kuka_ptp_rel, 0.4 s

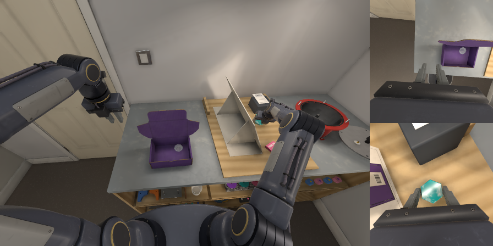R joints 30 57 -6 51 -7 34 -12, 649 -563 30, 44 -17 -88, -35 -94 0, 58. L joints 20 8 36 93 -27 78 19, 440 231 328, 17 0 -99, 0 -100 0, 24. Torso joints 544. Base. Head -4 48. Camera 52 -7 716, 67 -5 -74, -8 -100 0

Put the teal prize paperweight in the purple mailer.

R: PTP_REL {A1 -0.33, A2 -1.41, A3 -0.12, A4 1.04, A5 -0.05, A6 0.40, A7 0.12}
R: GRIP(48.1)
